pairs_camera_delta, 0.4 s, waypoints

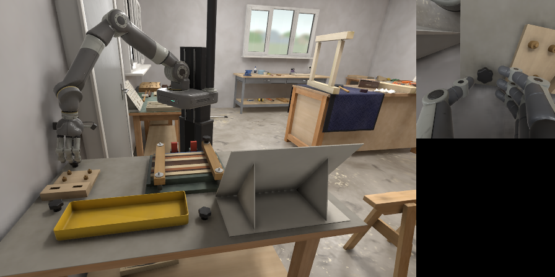R -615 75 979, -13 94 31, 30 34 -89, 48, tips 0 -37 176, 30 34 178, 0 35 178, -30 34 178. Base. Camera 1353, 3 -93 -37

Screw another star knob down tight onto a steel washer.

position x=-3 y=+24 z=+10 rotation rx=-0.1 ry=+0.1 rz=+0.1 grip=-1 thumb thumb_x=+0 thumb_y=+0 thumb_z=+0 index index_x=+0 index_y=-1 index_z=+0 middle middle_x=+0 middle_y=+0 middle_z=+0 ring ring_x=+0 ring_y=-1 ring_z=+0 | base forward=+0 left=+0 turn_left=+0.0
